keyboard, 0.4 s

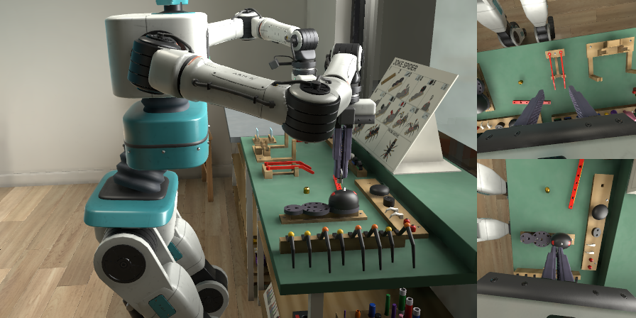R 227 375 1033, -1 100 0, 100 1 -2, 4. L 180 359 1349, 0 100 0, -7 0 100, 64. Base. Camera 497, -1 31 95, 100 2 0

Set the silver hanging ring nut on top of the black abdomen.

R> d7 f8 w6 q3 x4
